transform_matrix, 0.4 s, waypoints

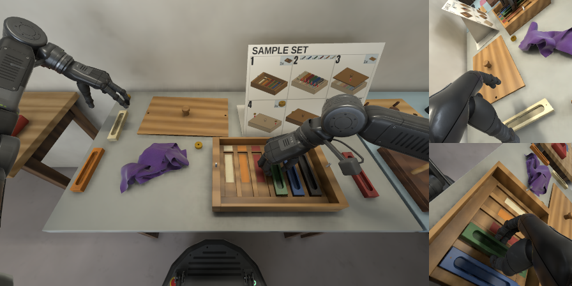R 384 -187 36, 2 -18 -98, 0 98 -18, 27, tips 15 26 124, 24 68 125, 6 68 125, -10 43 56, -22 41 51. L 594 364 111, 0 0 -100, -6 100 0, 96, tips 15 12 123, 23 -106 124, 6 -106 125, -10 -40 66, -21 -38 60. Base. Head 0 43. Camera 162 0 467, 60 0 -80, 0 -100 0
right matrix: -1.000 -0.004 0.017 0.384 -0.007 0.984 -0.176 -0.187 -0.016 -0.176 -0.984 0.036; gripper: 0.027; thumb: 0.015 0.026 0.124; index: 0.024 0.068 0.125; middle: 0.006 0.068 0.125; ring: -0.010 0.043 0.056; little: -0.022 0.041 0.051
left matrix: -0.998 -0.055 0.001 0.594 -0.055 0.998 -0.002 0.364 -0.001 -0.002 -1.000 0.111; gripper: 0.096; thumb: 0.015 0.012 0.123; index: 0.023 -0.106 0.124; middle: 0.006 -0.106 0.125; ring: -0.010 -0.040 0.066; little: -0.021 -0.038 0.060
base: 0.000 0.000 0.000
head: -0.001 0.752

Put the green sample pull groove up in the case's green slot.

right matrix: -1.000 -0.005 0.017 0.384 -0.005 1.000 -0.018 -0.192 -0.016 -0.018 -1.000 0.031; gripper: 0.012; thumb: 0.016 0.038 0.122; index: 0.023 0.063 0.124; middle: 0.006 0.063 0.123; little: -0.021 0.041 0.051
left matrix: -0.998 -0.055 0.001 0.594 -0.055 0.998 -0.002 0.363 -0.001 -0.002 -1.000 0.111; middle: 0.005 -0.106 0.125; ring: -0.010 -0.040 0.067
head: -0.004 0.752
